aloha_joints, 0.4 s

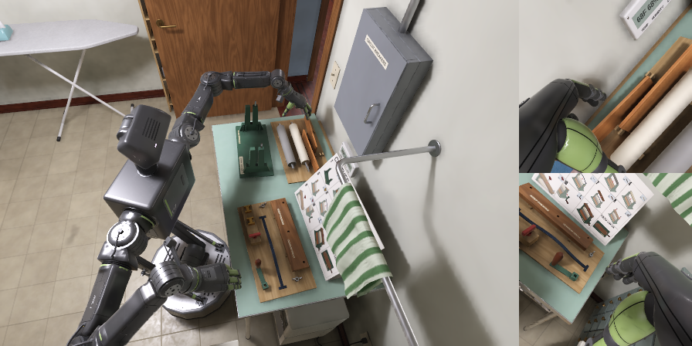R joints 94 82 -57 130 -76 82 -162, 340 -258 292, 1 0 -100, 82 57 1, 96, tips 15 -12 123, 21 106 124, 4 106 125, -13 107 122, -28 104 102. L joints 45 95 -40 80 95 -58 -5, 430 621 182, 1 0 -100, -99 -15 -1, 96, tips 15 12 123, 23 -106 124, 6 -106 125, -10 -40 66, -22 -39 60. Torso joints 447. Base. Camera 505 -482 1212, -13 57 -81, 97 25 3
[0.784, 1.651, -0.699, 1.401, 1.665, -1.012, -0.084, 1.00, 0.015, 0.012, 0.123, 0.023, -0.106, 0.124, 0.006, -0.106, 0.125, -0.010, -0.040, 0.066, -0.022, -0.039, 0.060, 1.648, 1.426, -0.986, 2.273, -1.318, 1.433, -2.823, 1.00, 0.015, -0.012, 0.123, 0.021, 0.106, 0.124, 0.004, 0.106, 0.125, -0.013, 0.107, 0.122, -0.028, 0.104, 0.102, 0.447, 0.000, 0.000, 0.000]

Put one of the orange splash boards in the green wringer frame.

[0.783, 1.654, -0.701, 1.400, 1.669, -1.009, -0.086, 1.00, 0.015, 0.012, 0.123, 0.023, -0.106, 0.124, 0.005, -0.106, 0.125, -0.010, -0.040, 0.066, -0.021, -0.039, 0.060, 1.649, 1.423, -0.985, 2.274, -1.318, 1.435, -2.820, 1.00, 0.015, -0.012, 0.123, 0.021, 0.106, 0.124, 0.004, 0.106, 0.125, -0.013, 0.107, 0.122, -0.028, 0.104, 0.102, 0.447, -0.001, -0.006, -0.095]
